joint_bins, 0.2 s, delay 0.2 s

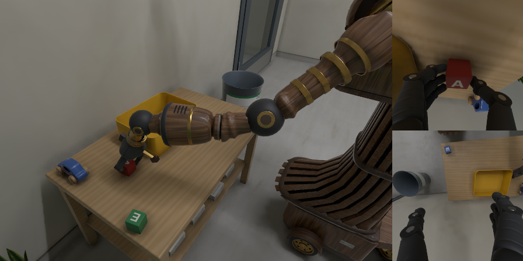R joints 109 -23 7 8 -114 -64, 665 42 1062, 0 0 -100, 0 100 0, 126, tips 0 -75 145, 23 74 147, 0 74 147, -23 74 147. L joints 33 32 46 -147 60 74, 669 581 540, 42 6 -90, -14 99 0, 41, tips 0 30 144, 23 -28 146, 0 -28 146, -23 -28 146. Torso joints 535. Camera 143 952 1154, 42 -67 -61, -84 -54 2

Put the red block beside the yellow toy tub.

131 128 123 129 131 128 255 128 128 128 128 128 128 128 128 128 128 128 128 125 131 140 129 136 133 101 128 131 128 128 125 128 128 125 128 128 125 128 128
